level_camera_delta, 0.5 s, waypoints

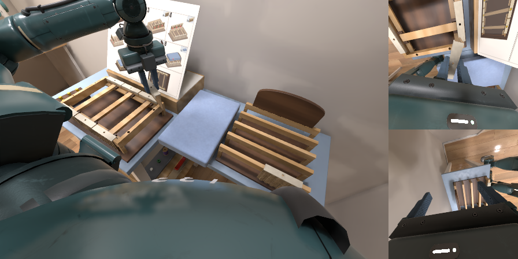R 490 115 233, 0 100 0, -52 0 -86, 110. L -135 296 406, 1 100 -2, 83 0 55, 20. Base. Head 31 52. Camera 465, 0 78 62, 100 0 0

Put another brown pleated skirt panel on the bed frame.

R500500500 L416499545501421501480 B499501500
